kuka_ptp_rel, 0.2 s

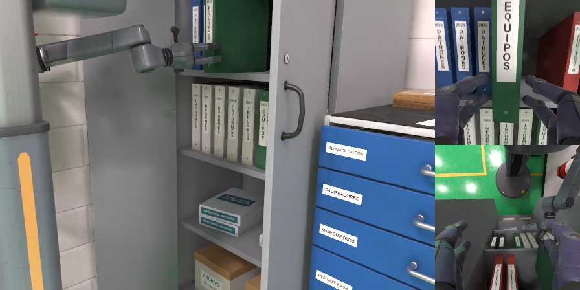R joints 2 141 33 124 -31 82 135, 354 -107 1449, 0 0 -100, 0 100 0, 151, tips 22 -87 176, 22 87 176, -22 87 176, -22 -87 176. L joints -29 20 -17 137 111 27 -17, 581 144 1177, 99 0 10, 0 -100 0, 71, tips 22 43 176, 22 -48 176, -22 -48 175, -22 42 176. Torso joints 847. Camera -326 -885 1164, 66 71 -23, 74 -68 1

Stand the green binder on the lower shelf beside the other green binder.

R: PTP_REL {A1 0.07, A2 0.01, A3 0.06, A4 0.05, A5 0.05, A6 0.01, A7 0.07}
L: PTP_REL {A1 -0.10, A2 0.02, A3 0.03, A4 0.08, A5 -0.08, A6 -0.02, A7 0.09}
L: GRIP(69.9)
L: SET_thumb({thumb_x 0.0, thumb_y -3.4, thumb_z 0.4})
L: SET_index({index_x 0.0, index_y 4.2, index_z 0.0})
L: SET_middle({middle_x 0.0, middle_y 4.5, middle_z 0.0})
L: SET_ring({ring_x 0.0, ring_y -2.6, ring_z 0.4})
